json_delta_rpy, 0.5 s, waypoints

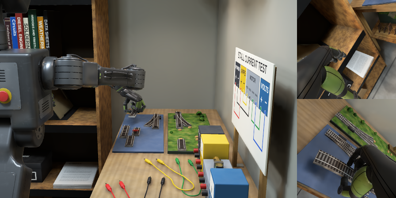R 571 -383 44, 0 0 -100, 1 -100 0, 16, tips 17 25 107, 17 68 108, 6 44 65, -10 40 58, -21 40 53. L 453 29 109, -1 0 -100, -87 49 1, 96, tips 15 12 123, 21 -106 124, 4 -106 125, -12 -107 122, -28 -104 102. Base. Camera -1030 -531 509, 97 5 -24, 5 -100 0

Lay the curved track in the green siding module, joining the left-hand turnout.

{"right": {"position": {"x": -80.4, "y": -119.6, "z": 34.9}, "rotation": {"roll": -0.1, "pitch": 0.1, "yaw": -1.1}, "grip": 0.01, "thumb": {"thumb_x": 0.1, "thumb_y": 3.0, "thumb_z": -1.7}, "index": {"index_x": 0.7, "index_y": -4.7, "index_z": -1.6}, "middle": {"middle_x": 0.0, "middle_y": 0.5, "middle_z": -1.7}, "ring": {"ring_x": -0.1, "ring_y": 0.1, "ring_z": -0.4}, "little": {"little_x": 0.1, "little_y": 0.7, "little_z": -1.4}}, "left": {"position": {"x": -0.1, "y": -0.5, "z": 0.1}, "rotation": {"roll": -0.3, "pitch": -0.6, "yaw": 0.2}, "thumb": {"thumb_x": -0.1, "thumb_y": 0.0, "thumb_z": 0.0}, "index": {"index_x": 0.0, "index_y": 0.1, "index_z": 0.0}, "middle": {"middle_x": -0.1, "middle_y": 0.1, "middle_z": 0.0}, "ring": {"ring_x": -0.1, "ring_y": -0.1, "ring_z": 0.0}, "little": {"little_x": -0.1, "little_y": 0.0, "little_z": 0.0}}, "base": {"forward": 0.0, "left": 0.1, "turn_left": 0.0}}
